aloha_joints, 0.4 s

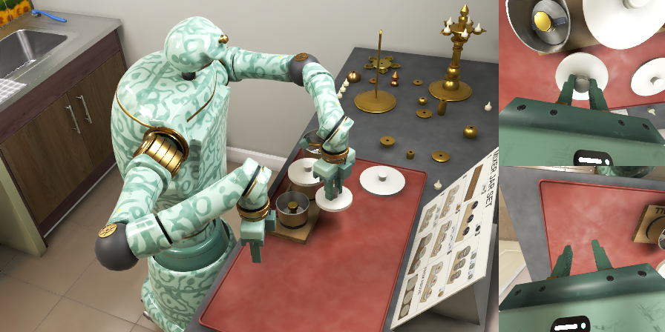R joints 148 83 -118 124 149 -127 79, 383 -385 176, -1 0 -100, -13 99 0, 37. L joints 112 -11 -95 61 135 -107 72, 518 -110 123, 0 0 -100, 55 84 0, 26. Torso joints 231. Base. Camera 638 -1120 1061, -25 73 -63, 96 25 -9
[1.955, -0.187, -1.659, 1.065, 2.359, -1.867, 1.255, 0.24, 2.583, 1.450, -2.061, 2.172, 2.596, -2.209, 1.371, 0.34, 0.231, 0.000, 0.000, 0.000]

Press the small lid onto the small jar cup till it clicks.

[2.055, -0.183, -1.655, 1.289, 2.440, -1.838, 1.487, 0.00, 2.583, 1.450, -2.061, 2.172, 2.596, -2.209, 1.371, 0.34, 0.231, 0.000, 0.000, 0.000]
